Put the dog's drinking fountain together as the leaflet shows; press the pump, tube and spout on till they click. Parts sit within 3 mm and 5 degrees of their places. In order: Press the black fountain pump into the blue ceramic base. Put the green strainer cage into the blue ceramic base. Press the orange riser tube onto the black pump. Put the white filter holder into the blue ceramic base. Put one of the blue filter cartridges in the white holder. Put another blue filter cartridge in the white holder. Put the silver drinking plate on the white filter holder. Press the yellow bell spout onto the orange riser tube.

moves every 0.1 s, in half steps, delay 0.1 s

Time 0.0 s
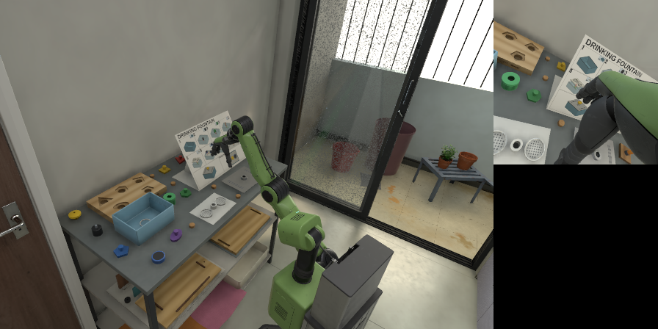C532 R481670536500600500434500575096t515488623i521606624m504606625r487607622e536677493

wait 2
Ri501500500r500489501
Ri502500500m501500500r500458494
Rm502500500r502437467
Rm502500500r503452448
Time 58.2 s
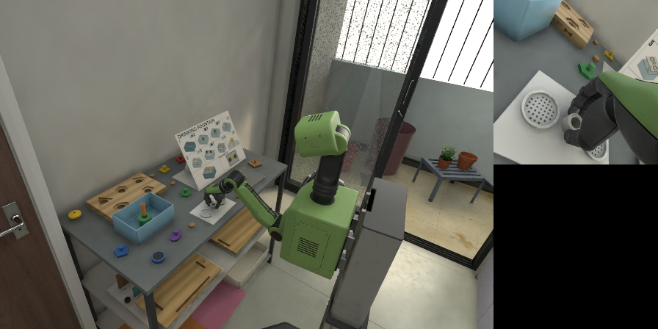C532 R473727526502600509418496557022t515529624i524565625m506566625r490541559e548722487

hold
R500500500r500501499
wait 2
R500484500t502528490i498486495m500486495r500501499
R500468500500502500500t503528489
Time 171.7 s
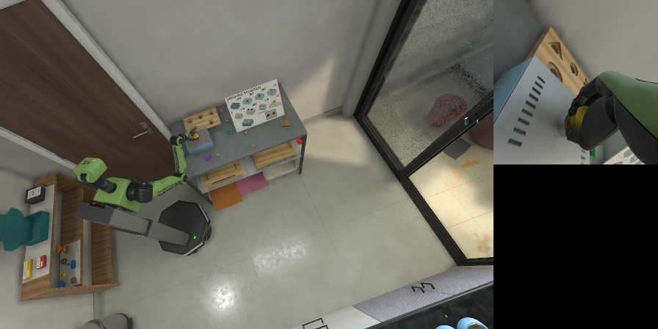C564 R336872492545589511489493599016t515534622i524564624m505566624r490543555e312879412

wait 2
R506524503t501529487i498486495m500483493
hold
R506526503t505531485m500484493
R506528503
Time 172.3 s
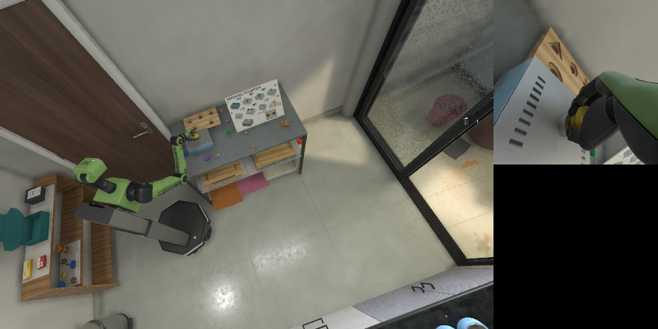C564 R336872492545588512489492599016t515534622i523564624m505566624r490543555e312880411

hold
R506528503494500501500
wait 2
R506530503t505532484i498484495m501483493
R506532503
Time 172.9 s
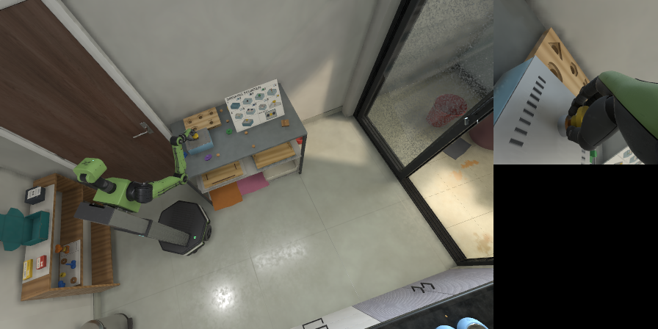C564 R336872492545588512489492599016t515534622i523564624m505567624r490543555e312880411

R506534503t505533484
R506536503i498484494
hold
hold
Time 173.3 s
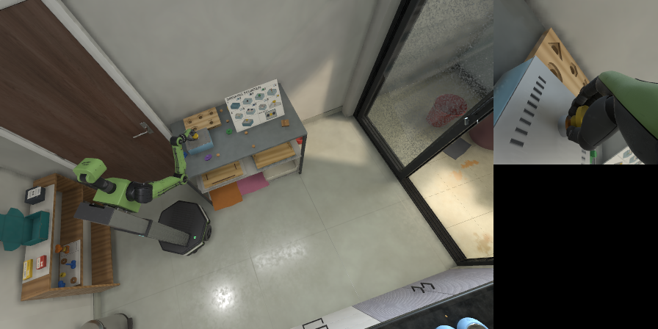C564 R335872492545588513489492599016t514534622i523564624m506567624r490543555e312880411

R508538503t506534483m500482492
hold
R508540503
R508542503
hold
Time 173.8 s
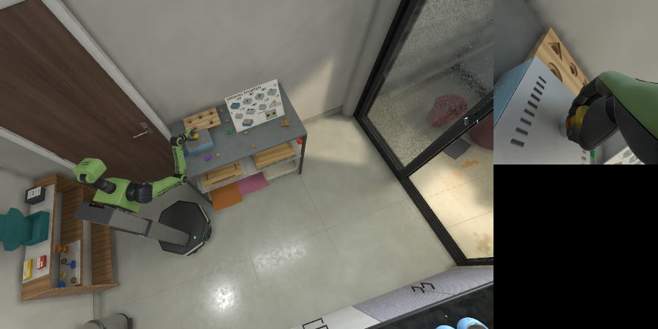C564 R335872492545588513489492599016t514534622i523564624m506567624r490543555e312880411

R508540505
hold
hold
R508534505
R508528505
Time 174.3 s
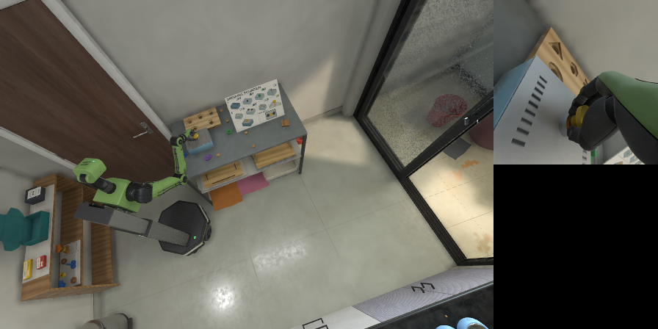C564 R335872492545588512489492599016t514534622i523565624m507567624r490543555e312880411

R506522505
R506516505
R506510503
R506504503t504526488i498487496m499486494
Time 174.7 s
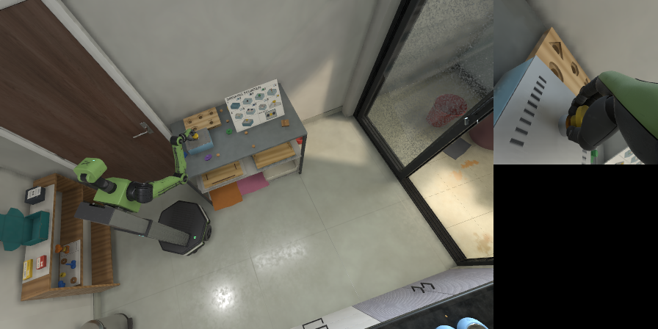C564 R336872492545589511489494599016t515534622i524564624m507567624r490543555e312879412

Rt501509497i499496499m500495498
Rt499499500i500501500m500501500
Rt499498500i500502500m500502500
Rt499497500i500504500m500503500
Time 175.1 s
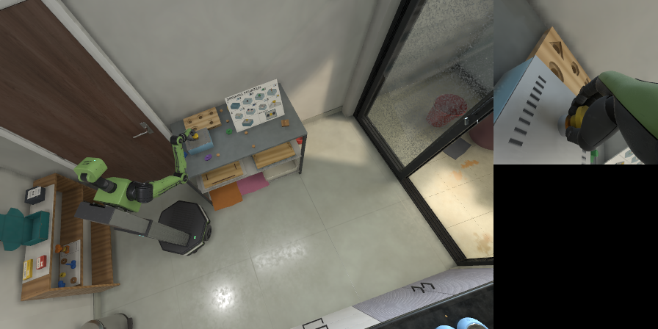C564 R336872492545589510489494599020t515532622i523565623m506569624r490543555e312879412

Rt499497500i500505501m500504500
Rt500483502i500515502m500512501r500498504
Rt500474502i500522501m500515501r500499505
Rt501476501i500514500m500511500r500499505
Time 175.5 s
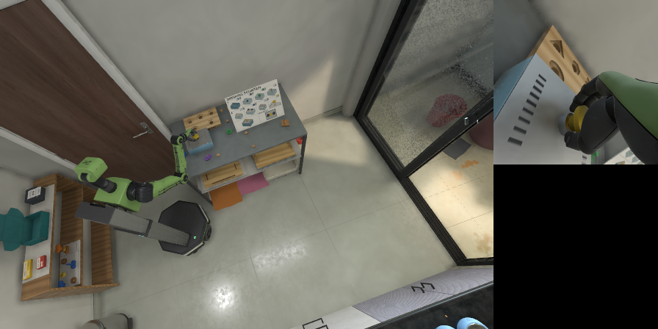C564 R336873492545589509489495599050t514516624i524582626m507580625r490542559e313879412

Rt501491500i500504500m500505500r500499506
Rt500501500i500498500r500499505
Rr500499504
R500498500
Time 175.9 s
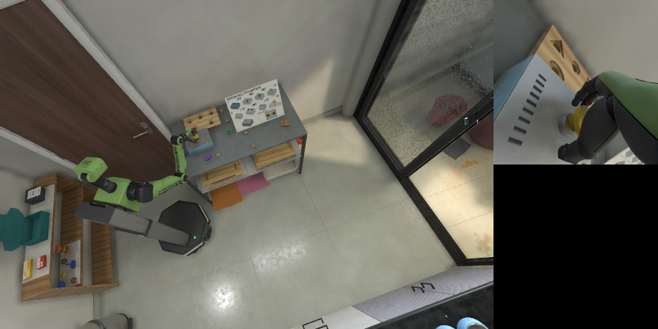C564 R336873492545589509489495599063t515507624i524585625m507585625r490540565e313879412

R500488500500504504500
R500478502499508508500
R502478502499512512500
R504478502501518514500
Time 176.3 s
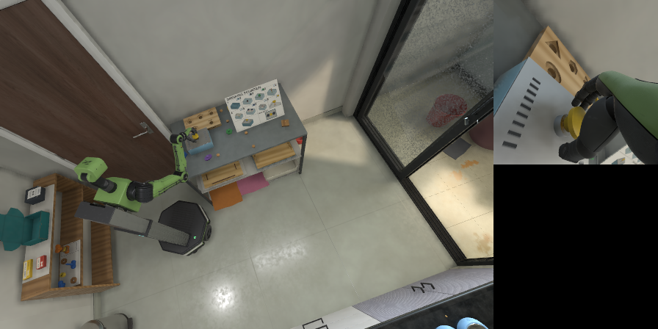C564 R336870493542591507493495600062t515508624i524585625m507585625r490540566e313877414

R504480502500522518500
R504482500500524520500
R504484500502526520500
R504486500502528520500
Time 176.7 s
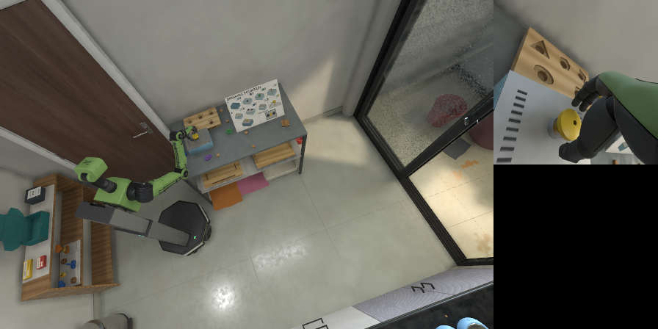C564 R337866493527596501513495599062t515508624i524585625m507585625r490540566e315872419

R504486500504528520500
R504488500504526518500
R504490500504526518500
R504490500506526517500
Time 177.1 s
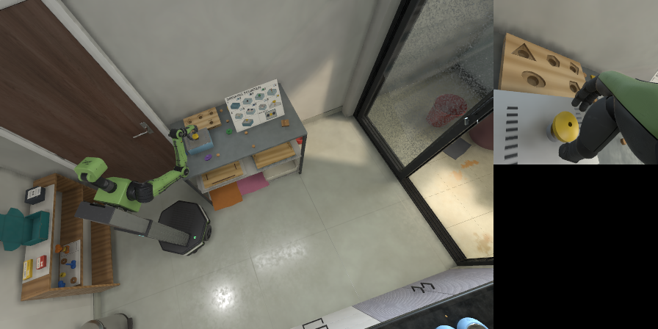C564 R337863493514599500532496595062t515508624i524585625m507585625r490540566e317870421

R502492500507522515500
R502494498505518513500
R502496498503514508500
R502496500503510506500
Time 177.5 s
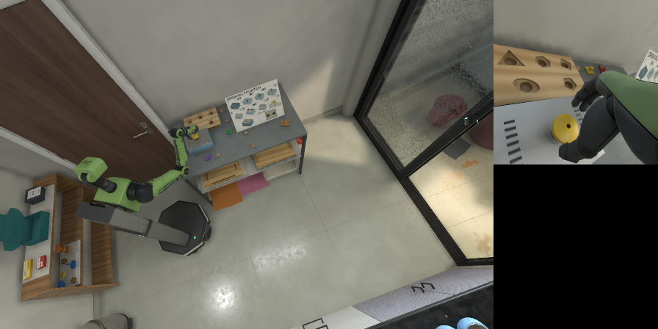C564 R337862493503600502548497588062t515508624i524585625m507585625r490540566e318868421

hold
R500500500
Rt500505500i500495500m500496500
Rt500513500i500487500m500488500
